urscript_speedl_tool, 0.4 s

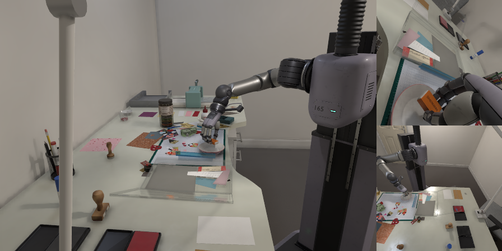R 83 427 1008, 0 100 0, -67 0 -74, 17, tips 13 24 104, 17 54 105, 3 53 105, -11 51 102. Camera 487, -1 34 94, 100 4 0

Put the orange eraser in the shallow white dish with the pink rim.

speedl(in_tool([-0.002, 0.000, 0.000, 0.00, 0.00, 0.00]), a=5)
rq_move(247)
set_thumb([0.000, 0.000, 0.000])
set_index([0.000, 0.000, 0.000])
set_middle([0.000, 0.000, 0.000])
set_ring([0.000, 0.000, 0.000])
